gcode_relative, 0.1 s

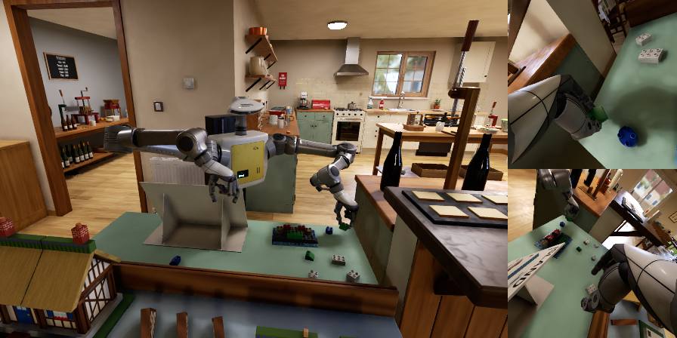R 464 -359 257, -2 -1 -100, 71 70 -2, 35, tips 13 16 134, 16 86 135, 6 47 80, -11 43 71. L 628 156 53, 0 0 -100, -99 -11 0, 12, tips 15 -30 133, 17 -71 135, 7 -47 73, -11 -44 65. Base. Camera 1193 -796 637, -75 58 -30, 61 79 0

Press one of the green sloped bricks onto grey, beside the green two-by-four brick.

T1 G91 G1 X0.0 Y0.0 Z0.0 A0.0 B0.0 C0.0 S35.0
T2 G91 G1 X-8.6 Y-18.8 Z7.8 A-0.1 B-0.1 C-3.5 S0.0
T2 M100 (middle) 0.0 0.0 -0.9
T2 M100 (ring) 0.0 -0.2 -0.9
